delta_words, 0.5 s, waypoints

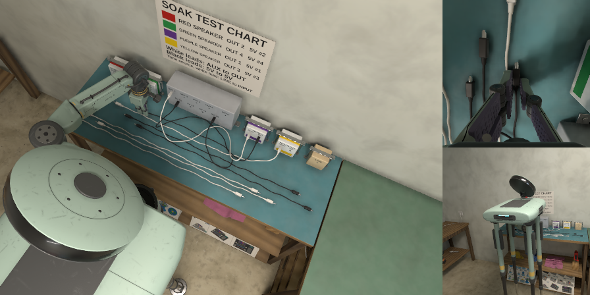R -245 1203 735, -3 100 1, 32 0 95, 10. Base. Camera 1225, 6 90 43, 100 -7 0

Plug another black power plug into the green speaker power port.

R right 3 up 101 away 5 cw 32 close 10
